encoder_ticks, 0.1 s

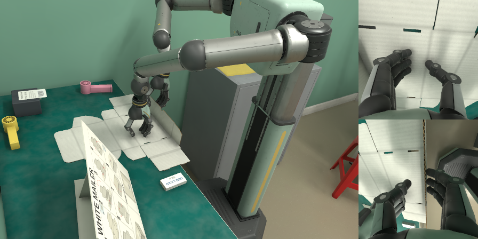R joints 72 52 -104 124 -64 -35 -36, 406 -208 881, 21 4 -98, -96 -18 -22, 31, tips 0 -24 145, 23 25 147, 0 25 147, -23 25 147. L joints 79 -12 -122 58 -59 6 -4, 507 -85 820, 0 0 -100, 98 18 0, 29, tips 0 24 145, 23 -23 147, 0 -22 147, -23 -22 147. Torso joints 838. Base. Camera 771 906 1622, -34 -75 -57, -93 34 12
2870,2638,860,3454,1323,1649,1643,31,0,-24,145,23,25,147,0,25,147,-23,25,147,2946,1909,660,2710,1378,2113,1997,29,0,24,145,23,-23,147,0,-22,147,-23,-22,147,838,0,0,2048

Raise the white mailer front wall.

2889,2592,880,3363,1289,1738,1625,27,0,-24,144,23,20,146,0,21,146,-23,21,146,2933,1904,650,2697,1387,2110,1992,33,0,26,146,23,-24,147,0,-25,148,-23,-25,148,837,0,0,2048
